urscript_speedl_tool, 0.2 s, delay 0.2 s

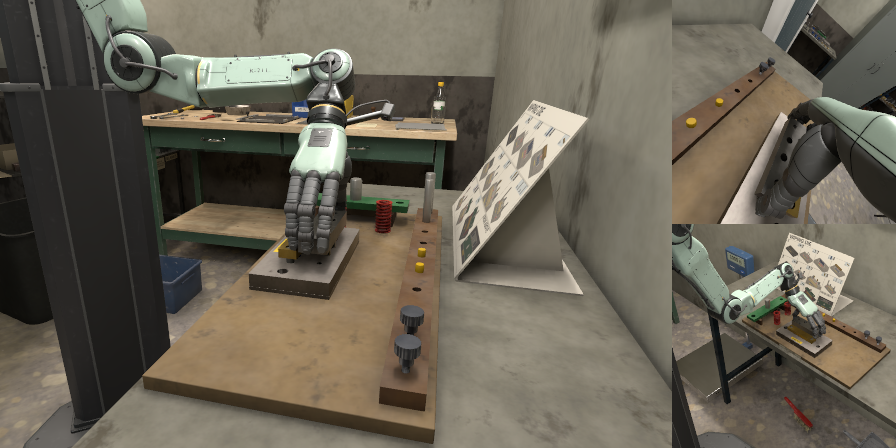R -6 240 673, 2 100 0, -22 1 -98, 115, tips 21 -18 144, 29 140 141, 6 139 143, -18 128 144. Base. Camera 321, 0 33 94, 100 -2 0

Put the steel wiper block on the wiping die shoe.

speedl(in_tool([-0.001, 0.003, 0.046, 0.00, 0.00, 0.00]), a=5)
rq_move(0)
set_thumb([0.000, 0.000, 0.000])
set_index([0.005, -0.004, -0.001])
set_middle([0.000, 0.000, 0.000])
set_ring([-0.001, -0.020, 0.005])
set_base([0.000, 0.000, 0.00])
